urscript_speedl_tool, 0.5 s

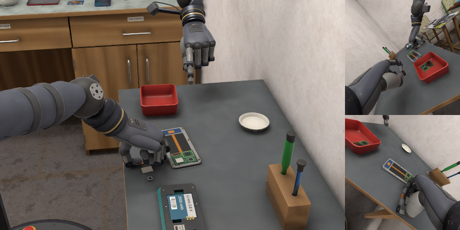R -58 613 729, 3 100 1, 97 -3 24, 6, tips 18 31 107, 18 61 108, 6 43 75, -10 40 66, -21 39 59. L 48 550 999, 4 94 -34, -10 34 93, 0, tips 32 -78 94, 29 -110 121, 5 -41 64, -10 -38 59, -22 -37 55. Base. Camera 1489, 0 56 83, 100 1 0

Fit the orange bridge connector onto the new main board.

speedl(in_tool([0.000, 0.000, 0.000, 0.00, 0.00, 0.00]), a=5) # right
rq_move(255) # right
set_thumb([0.001, 0.005, -0.005]) # right
set_index([0.002, -0.007, -0.005]) # right
set_middle([0.000, 0.000, -0.004]) # right
set_ring([0.000, 0.000, -0.007]) # right
set_little([-0.001, 0.000, -0.006]) # right
speedl(in_tool([0.000, 0.000, 0.000, 0.00, 0.00, 0.00]), a=5) # left
rq_move(255) # left
set_thumb([0.000, 0.000, 0.000]) # left
set_index([0.000, 0.000, 0.000]) # left
set_middle([0.000, 0.000, 0.000]) # left
set_ring([0.000, 0.000, 0.000]) # left
set_little([0.000, 0.000, 0.000]) # left
set_base([0.000, 0.000, 0.000])
